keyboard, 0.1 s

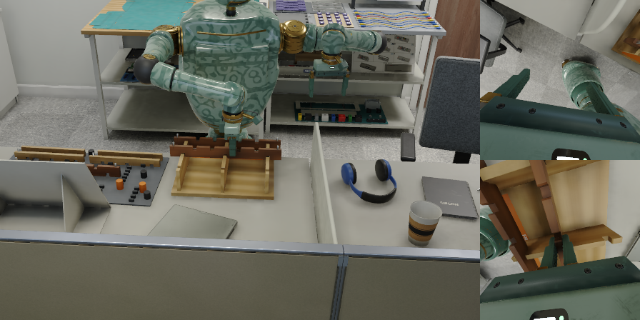R -15 898 1522, 0 100 0, -6 0 -100, 12. L 324 773 1733, 0 100 0, -99 0 -13, 110. Base. Camera 1007, 1 52 85, 100 -1 0

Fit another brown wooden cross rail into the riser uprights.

R> f4 x12
